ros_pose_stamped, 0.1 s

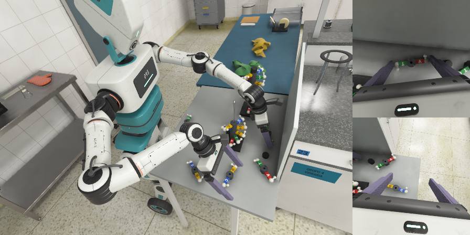R 552 -292 112, 52 -9 -85, -17 -99 0, 128. L 684 26 19, 33 3 -95, 8 -100 0, 128. Base. Camera 575 -639 780, -34 65 -68, 94 29 -20
right_pose: {position: {x: 0.5520, y: -0.2923, z: 0.1118}, orientation: {x: 0.958, y: -0.081, z: 0.276, w: 0.022}}
right_gripper: {position: 0.1276}
left_pose: {position: {x: 0.6839, y: 0.0258, z: 0.0185}, orientation: {x: -0.985, y: -0.040, z: -0.165, w: 0.006}}
left_gripper: {position: 0.1276}
base: {forward: 0.0000, left: 0.0000, turn_left: 0.000}

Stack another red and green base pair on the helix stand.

right_pose: {position: {x: 0.5520, y: -0.2924, z: 0.1118}, orientation: {x: 0.958, y: -0.081, z: 0.276, w: 0.022}}
left_pose: {position: {x: 0.6838, y: 0.0255, z: 0.0188}, orientation: {x: -0.985, y: -0.040, z: -0.165, w: 0.006}}
left_gripper: {position: 0.1066}
base: {forward: -0.0002, left: 0.0000, turn_left: 0.000}
